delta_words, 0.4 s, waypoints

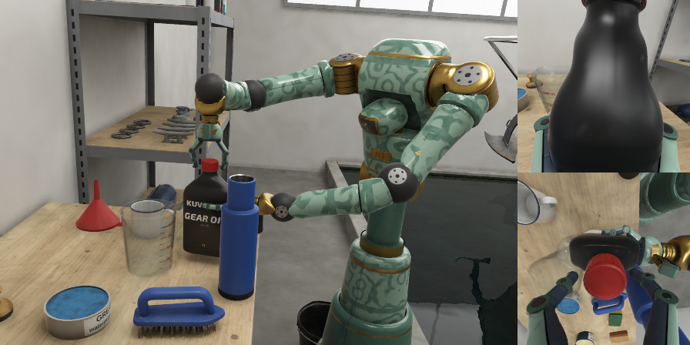R -95 285 946, 1 100 -1, 99 -1 -11, 53, tips 0 -32 96, 0 32 96. L -90 370 944, -98 5 20, 20 0 98, 50, tips 0 30 97, 0 -30 98. Camera 520, 2 30 95, 100 -6 0

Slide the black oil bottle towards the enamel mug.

R right 1 tipnear 1 ccw 46 tipleft 1 open 1t500500500i500501500 L up 1 close 15t500466489i500547475
